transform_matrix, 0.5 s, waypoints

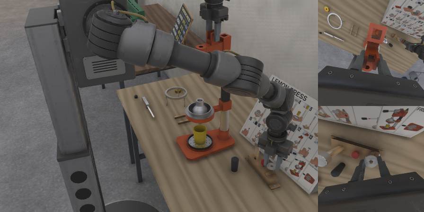R 590 -260 85, 0 0 -100, 58 -82 0, 34. L 478 78 478, 0 0 -100, 32 -95 0, 34. Base. Camera 24 -1080 973, 16 82 -54, 97 -23 -6
right matrix: 0.817 0.576 0.000 0.590 0.576 -0.817 -0.002 -0.260 -0.001 0.001 -1.000 0.085; gripper: 0.034
left matrix: 0.946 0.323 -0.002 0.478 0.323 -0.946 -0.001 0.078 -0.002 0.000 -1.000 0.478; gripper: 0.034
base: 0.000 0.000 0.000

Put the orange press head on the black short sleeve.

right matrix: 0.818 0.576 0.001 0.590 0.576 -0.818 -0.002 -0.260 0.000 0.002 -1.000 0.085; gripper: 0.000
left matrix: 0.994 0.108 0.002 0.461 0.108 -0.994 -0.001 0.021 0.002 0.001 -1.000 0.447; gripper: 0.000
